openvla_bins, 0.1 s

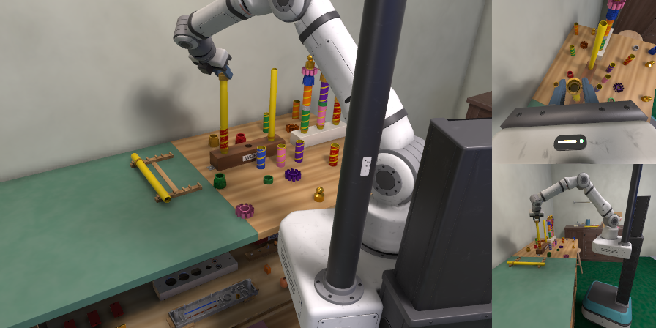R -68 -276 1358, 37 31 88, 85 28 -45, 31. Base. Camera 1547, 1 -86 -50

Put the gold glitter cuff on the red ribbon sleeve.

128 135 132 128 128 128 57 128 128 128
